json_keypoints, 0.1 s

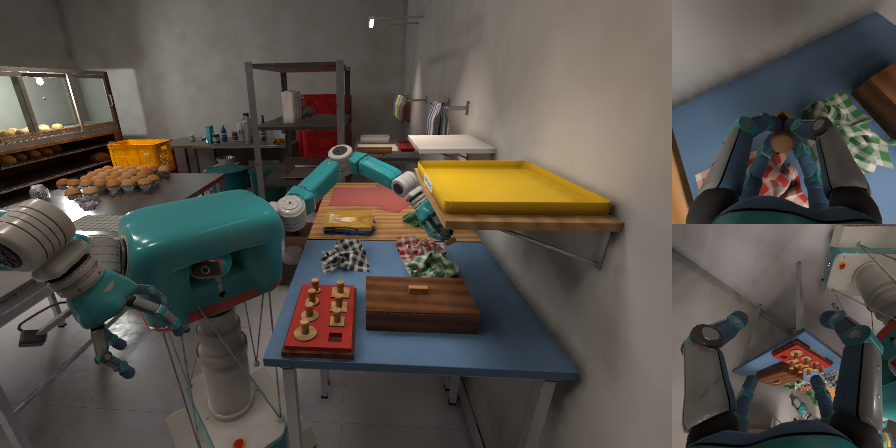R 497 -239 211, 7 41 -91, -72 65 24, 100, tips 0 -57 123, 56 0 123, 0 56 123, -56 0 123. L 437 636 111, 70 19 -69, 66 -55 51, 12, tips 0 10 122, 12 0 122, 0 -15 122, -13 0 122. Base. Camera 1018 -268 567, -73 57 -38, 62 78 -2
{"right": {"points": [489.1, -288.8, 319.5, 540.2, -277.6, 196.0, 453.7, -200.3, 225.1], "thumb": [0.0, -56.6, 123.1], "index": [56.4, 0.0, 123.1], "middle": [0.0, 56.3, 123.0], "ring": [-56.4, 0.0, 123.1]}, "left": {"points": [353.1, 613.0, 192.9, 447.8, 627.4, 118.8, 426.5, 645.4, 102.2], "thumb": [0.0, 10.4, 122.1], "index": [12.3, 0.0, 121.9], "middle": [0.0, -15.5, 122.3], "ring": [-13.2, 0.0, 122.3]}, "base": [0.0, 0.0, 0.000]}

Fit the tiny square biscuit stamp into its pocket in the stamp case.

{"right": {"points": [488.9, -288.9, 319.4, 540.2, -277.7, 196.0, 453.5, -200.3, 225.1], "thumb": [0.0, -56.7, 123.0], "index": [56.7, 0.0, 123.1], "middle": [0.0, 56.6, 123.0], "ring": [-56.7, 0.0, 122.9]}, "left": {"points": [348.0, 566.5, 194.9, 439.1, 585.1, 118.4, 425.9, 596.1, 108.0], "thumb": [0.0, 0.5, 116.4], "index": [-3.7, -3.0, 112.9], "middle": [-1.0, 4.6, 111.3], "ring": [4.8, -3.0, 112.3]}}
